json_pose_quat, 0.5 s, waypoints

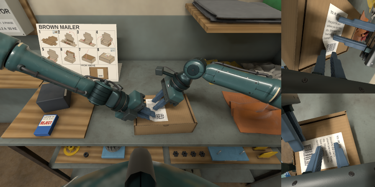R 465 -62 88, 0 53 -85, 100 5 3, 28. L 404 -36 93, 7 -75 -66, 4 -65 75, 13. Base. Head 0 46. Camera 108 0 513, 70 0 -72, 0 -100 0
{"right": {"position": [0.465, -0.062, 0.088], "rotation": [0.190, -0.660, -0.698, -0.202], "gripper": 0.028}, "left": {"position": [0.404, -0.036, 0.093], "rotation": [0.414, 0.909, 0.033, 0.025], "gripper": 0.013}, "base": [0.000, 0.000, 0.000], "head": [0.000, 0.799]}

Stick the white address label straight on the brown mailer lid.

{"right": {"position": [0.466, -0.063, 0.078], "rotation": [0.186, -0.662, -0.699, -0.198]}, "left": {"position": [0.403, -0.011, 0.113], "rotation": [0.422, 0.906, 0.034, 0.023]}, "head": [0.002, 0.798]}
